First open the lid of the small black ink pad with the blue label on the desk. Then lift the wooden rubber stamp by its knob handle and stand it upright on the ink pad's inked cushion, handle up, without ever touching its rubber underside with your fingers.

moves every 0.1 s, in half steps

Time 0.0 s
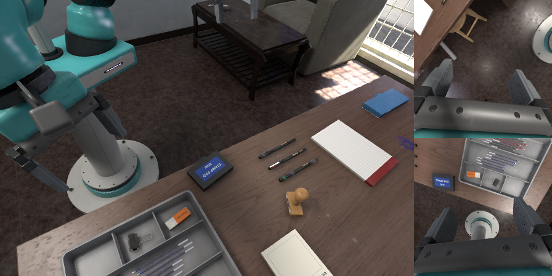C549 R460569297534593487447508416094 L525573429514591462410528534094

hold
R502504504498498503500 L499504494
R506510509496494507500 L497508486501504503500
R511520516491488511500 L497516475500508507500
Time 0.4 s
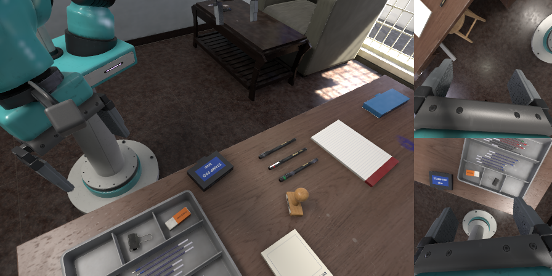C549 R461570298531594486449504414094 L524574427512592462410527536094

R516526524486482515500 L498524461501510510500
R519530530484478518500 L496532446501512510500
R521534534483478520500 L494538433500514512500
R521534534480476521500 L496542427499516516500
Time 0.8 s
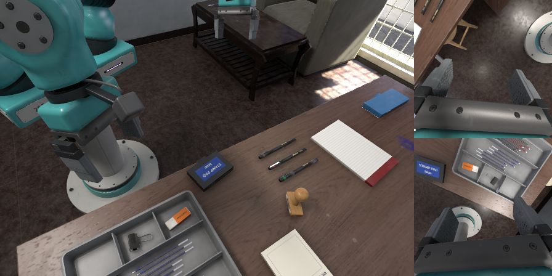C549 R466577305521595478465487407094 L523581415500592462412519544094

R523532535479476520500 L498542423497516517500
R523530535478476517500 L498540423496516514500
R522530537479476515500 L498538423494516513500
R522532537479474515500 L497540421493516515500
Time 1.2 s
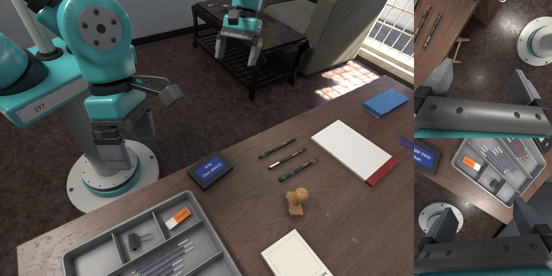C549 R470584313514593466485468407094 L523590398485590460417511555094

R524530538477474514500 L496540422492514514500
R525530536477474511500 L498538423490514513500
R526532537478474510500 L498538423487514513500
R528534538479474508500 L496540422487512513500
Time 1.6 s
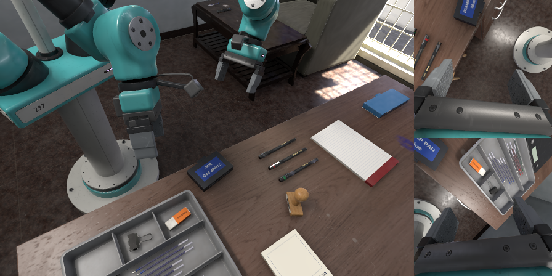C549 R476591321514587452507451413094 L522598381471585455422507563094

R529532541477472507500 L496540422485512512500
R528534538476472504500 L495540424485512512500
R531536540477472502500 L494542426484512511500
R533538542478472501500 L492544425482512510500
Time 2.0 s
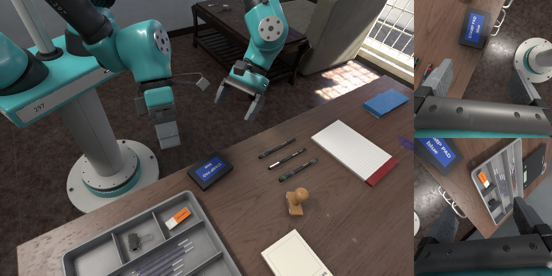C549 R483598330522578441526437427094 L521607364460576449428508569094

R536542541478470498500 L490546428481510512500
R536548536479470496500 L486548431481510512500
R539552536481470493500 L483550433481510512500
R539556531483472490500 L480546445482510510500
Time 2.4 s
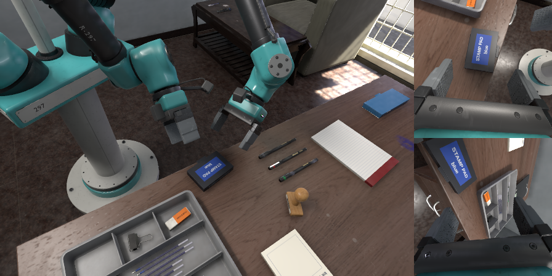C549 R491609338539567437538426445094 L518618349449565443433512573094

R539562524487474487500 L479542459485508509500
R534554514491478488500 L481532470488506509500
R524538503494486491500 L485522482491504506500
R512522500496492495500 L493512493
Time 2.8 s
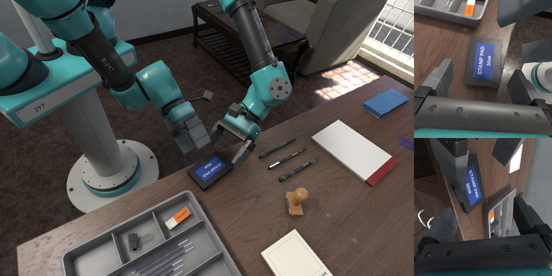C549 R498619341552559439539419455094 L514624343443557440435514575094

hold
hold
hold
R501502498 L500502500500500500493
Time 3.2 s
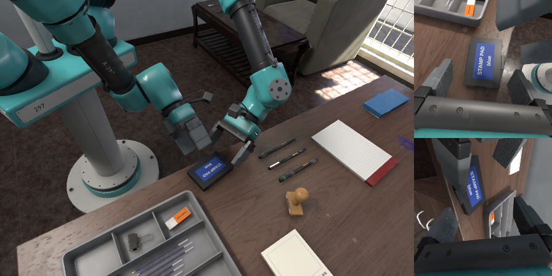C549 R498619341553559439539419456094 L514624343443557440435514575094

R505508496 L498506499
R507516493501500498500 L495512497
R509522489 L493518496499498502500
R513524487 L493522496
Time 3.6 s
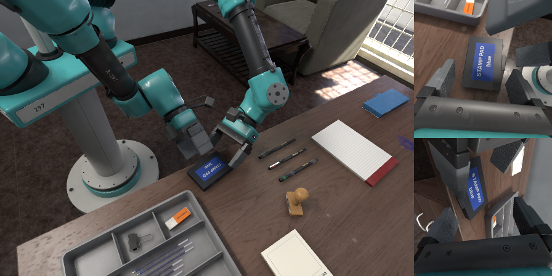C549 R499623339553559439538419455094 L513627342443556440435514574087

R514518485 L495520497
R515512483 L495516497
R513508487 L497510498
R508504491 L498508499
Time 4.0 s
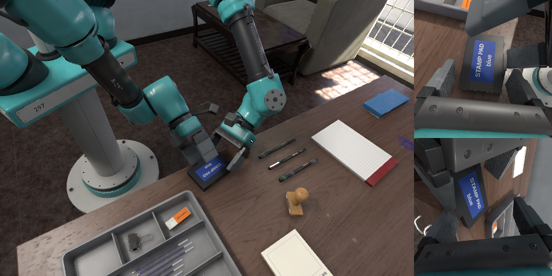C549 R502626336553559439538419455094 L512630342444556439434514574087

R507502493 L498506499
R506500494
R502500497 L500502500
hold
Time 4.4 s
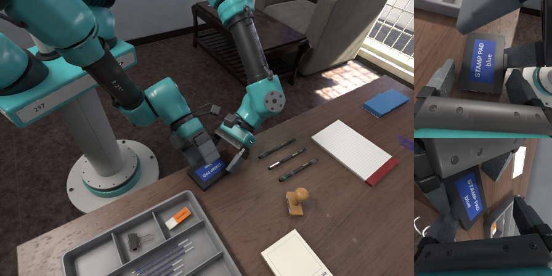C549 R503626335553559439539419456094 L512631342444556439435514574087

hold
L500500500502500501474
hold
hold
hold
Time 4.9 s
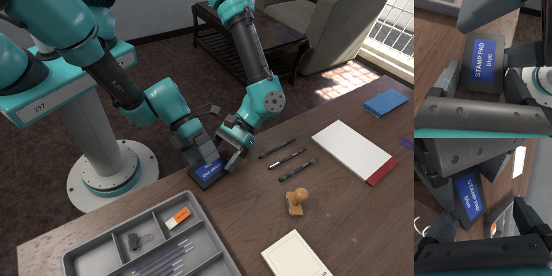C549 R503626335553559439539419456094 L512631342443556440434513574072

hold
hold
hold
R500494500
R500490500
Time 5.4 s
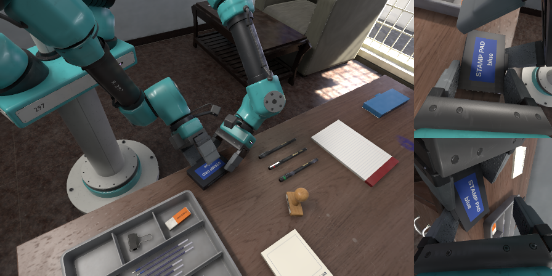C549 R503625335553559439539419455094 L512631342443556440434513574071

R503484499 L500500500
R503478499 L500502500499500497500
R504474498
R505472496
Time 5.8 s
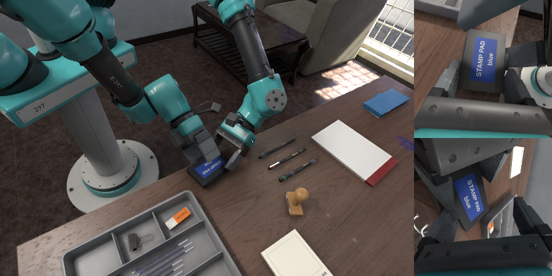C549 R503623335553559439539419456094 L512630341443555439434512574072

R505472496
R503476495 L496512502500502496510
R503486495 L499510502500502496508
L497510501
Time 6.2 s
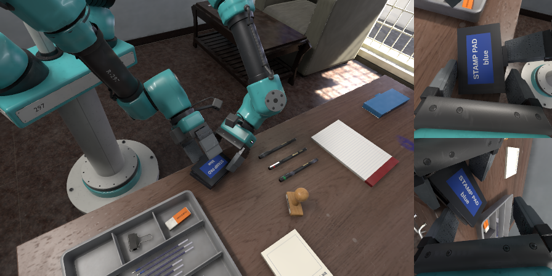C549 R504619334553559439539419456094 L512631342443556440434513574082

hold
R500502500 L500500500500500500506
R501508498 L500500500500500500500
R502512497
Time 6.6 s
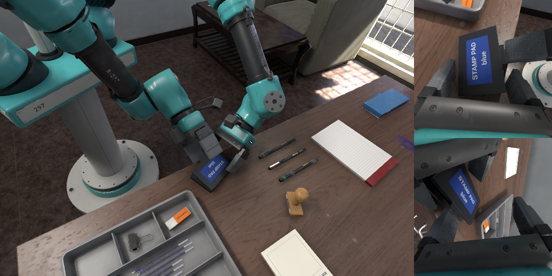C549 R504619334553559439538419456094 L512631342444556440434514574088

R507512493
R510510487
R508506491
hold
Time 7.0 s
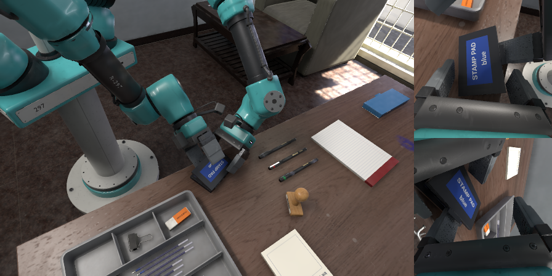C549 R506621332553559439538419455094 L512631342444556440434514574088

hold
hold
R500500500500496500500 L507494507500500500506
R503500499500492500500 L517484518
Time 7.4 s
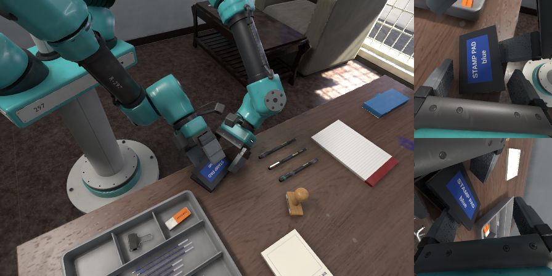C549 R506621332554559440539419456094 L513630343444556440434514574094

R506500499500484500500 L531472533
R507500500498478499500 L542460547501500498500
R508494498498480499500 L547448557503496495500
R508488498499484502500 L546440566507492493500
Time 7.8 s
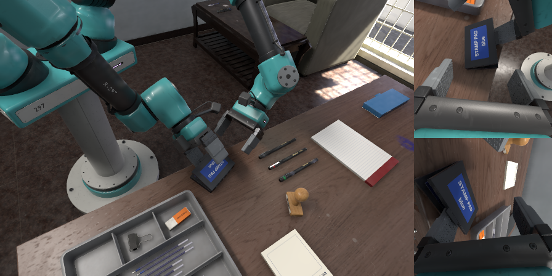C549 R508620332562558448545419463094 L522621354447559439433514573094

R510478495 L544444574508490491500
R515470491 L544452581508488491500
R520466487 L547458588510486492500
R522468483502500501500 L544462586509486494500
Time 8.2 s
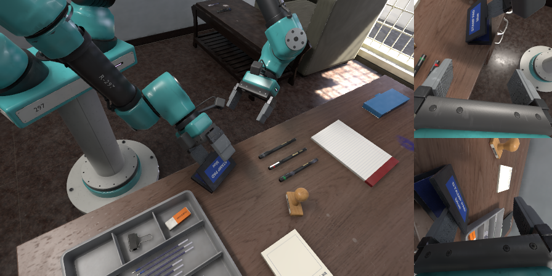C549 R511614329563559449546419464094 L532611372456566439427514567094

R527470479505500503500 L542464580507486493500
R529474476506500506500 L535468569507488493500
R533480473506500509500 L524476548506492494500
R536488473506500509500 L515486528504496498500
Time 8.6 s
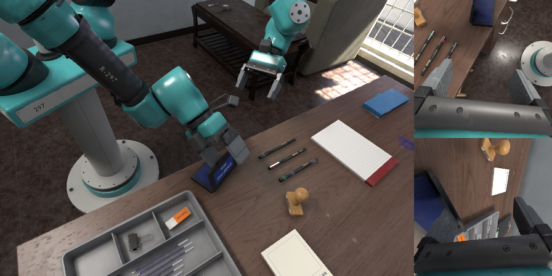C549 R518609324560564452550423460094 L539604385464570438423515562094

R539500470507500507500 L506494513501498498500
R539510470506500506500 L502498504
R537516471505500508500
R534522472505500508500
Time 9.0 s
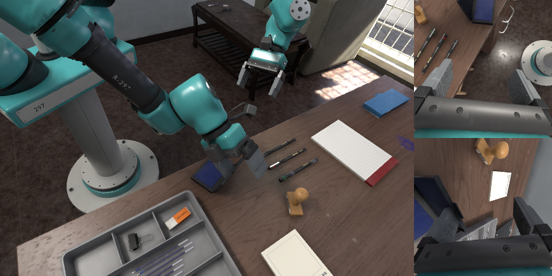C549 R525611318557569454554427458094 L539604386465571438422515561094

R532530475507500507500
R524532480506500506500
R517526487504500505500
R511518493502500504500
